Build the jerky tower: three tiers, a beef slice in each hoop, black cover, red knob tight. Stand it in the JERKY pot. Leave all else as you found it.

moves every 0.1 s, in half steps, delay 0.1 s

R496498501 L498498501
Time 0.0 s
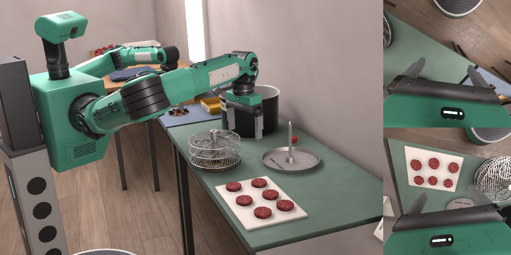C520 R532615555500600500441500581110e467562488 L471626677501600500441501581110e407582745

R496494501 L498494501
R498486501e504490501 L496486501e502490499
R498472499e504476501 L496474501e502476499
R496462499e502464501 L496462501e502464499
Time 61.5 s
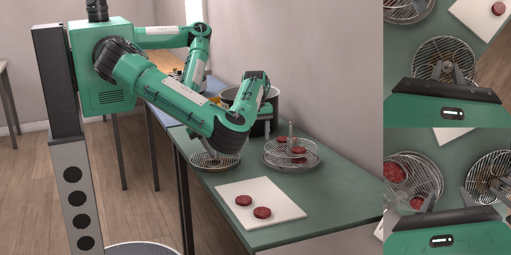C520 R546642603501600500400501493062e515598515 L511652606542582461432500427027e502558706

R459530374 L499494502
R465530375 L498470501
R466532377 L498438501
R465532375 L499402502
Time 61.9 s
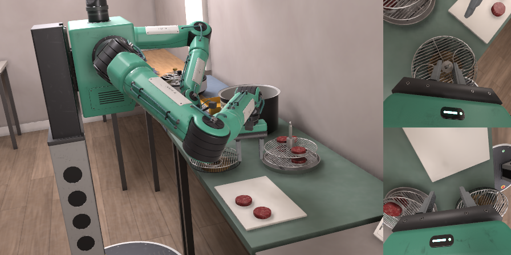C520 R537650573501600500400501493062e495587487 L511648606542582461432500427027e502553706

R465530375 L502378501
R467526380 L525376500499494498500
R469526390 L553390497499490498500
R478520415498500501500 L590416495498482501500e486436495
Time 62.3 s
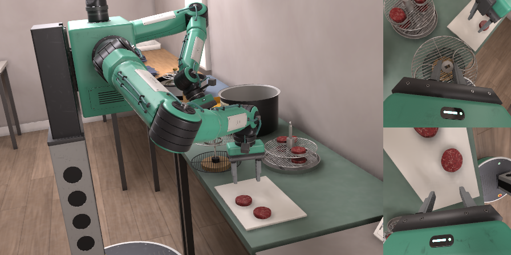C520 R530656547500600500400500493062e479570473 L514624606543582463434500425027e500531707

R485512444 L618440494498478501500e494464483
R493506473 L633458494499476498500
L637466493499474498500
L634486492499474498500
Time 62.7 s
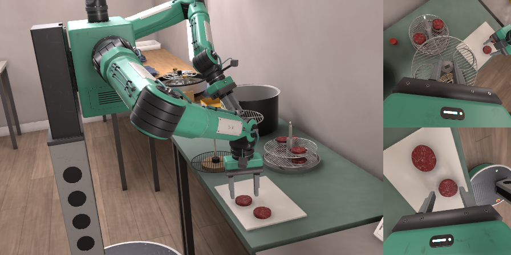C520 R528659537500600500400500493062e476565471 L540613605548582469447500415027e499526703

L634506492499474498500
L630524493499476498500
L621528495501478498500
L592524497501482498500
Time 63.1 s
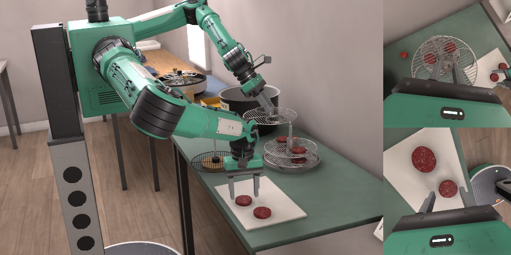C520 R528659537500600500400500493062e476565471 L565614603552582477461499408027e502532694

L562514498499486498500e507534457
L527506499
R496496501
hold
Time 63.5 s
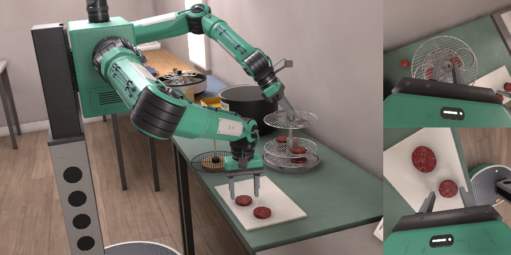C520 R528659537500600500400500493062e476565470 L580618602555582483470500404027e504539686

L497498503
hold
hold
hold
hold
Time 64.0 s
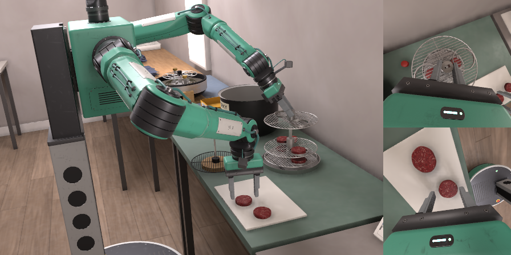C520 R528659537500600500400500493062e476565470 L580618602555582483470500404027e504539686

L497500503
L497504503
L497508503
L497508503
L496506501
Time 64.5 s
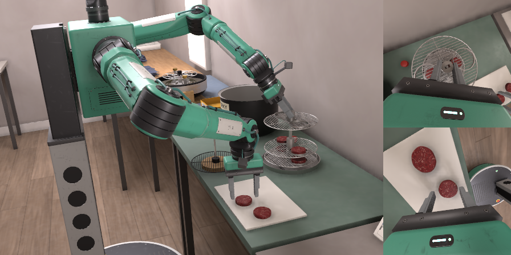C520 R528659537500600500400500493062e476565470 L580620602555582483470500405027e504540686

L496504501
L496502501
hold
hold
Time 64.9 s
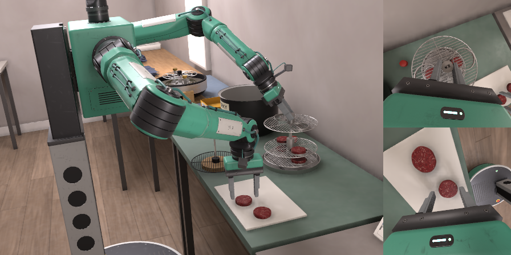C520 R528659537500600500400500493062e476565470 L580621602555582483470500404027e504541686

hold
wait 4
L496516501
L497538503
L497554503
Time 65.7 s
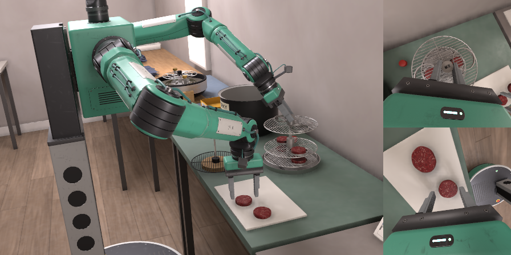C520 R528659537500600500400500493062e476565470 L580624602555582483470500404027e504542686

L496556501
L496544499e503550495
L496528501e502544499
L494512502e501524498
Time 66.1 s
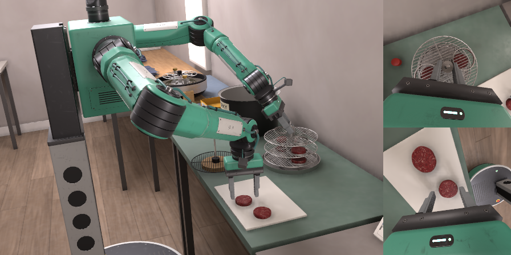C520 R528659537500600500400500493062e476564471 L580635602555582483470500404027e505552685

L496504501500500500519e500512494
Le500508494
hold
hold
